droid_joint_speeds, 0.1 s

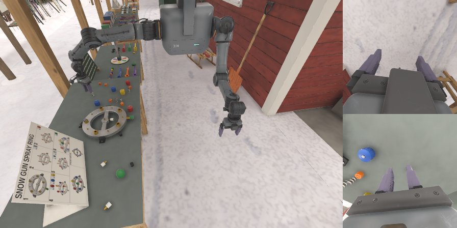R joints 101 69 119 70 54 17 -25, 19 -789 90, 0 0 -100, -46 -89 0, 34. L joints 20 -1 -5 82 1 -102 4, 542 206 48, 0 0 -100, 0 -100 0, 94. Torso joints 529. Base. Camera 1157 -175 832, -73 4 -69, 8 100 -3

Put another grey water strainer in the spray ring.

[-0.12, 0.51, 0.28, -0.39, -0.12, 0.18, -0.22, 0.64, 0.00, 0.00, 0.00, 0.00, 0.00, 0.00, 0.00, 0.00, 0.000, 0.000, 0.000, 0.00]
